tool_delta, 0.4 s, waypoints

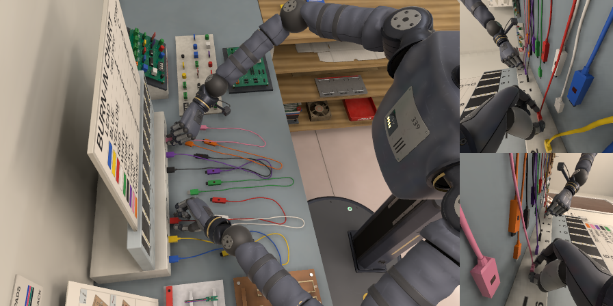R -168 951 642, -84 51 -17, 13 -11 -99, 2, tips 15 35 124, 16 59 126, 7 45 63, -10 43 56, -22 42 51. L -125 952 371, -82 58 -4, 8 3 -100, 8, tips 15 -31 125, 15 -65 125, 6 -43 74, -10 -40 66, -21 -40 59. Base. Camera 992, 2 85 53, 100 -2 0

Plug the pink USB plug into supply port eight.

R496499506500500500498t502523491i505476490m500500501r500500500l501500500 L500500502500500500492t500492499i501509499m500500500l500500500 B500500500
